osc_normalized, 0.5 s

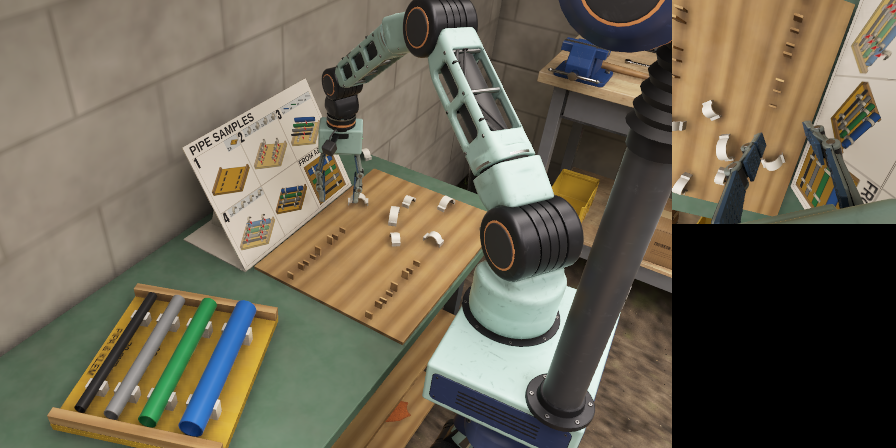R 516 -321 95, 0 0 -100, 89 46 0, 65. Base. Camera -70 749 943, 38 -69 -61, -87 -50 2

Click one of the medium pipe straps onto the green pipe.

[-0.027, -0.515, -0.123, 0.007, 0.001, 0.046, 0.06, 0.000, 0.000, 0.000]
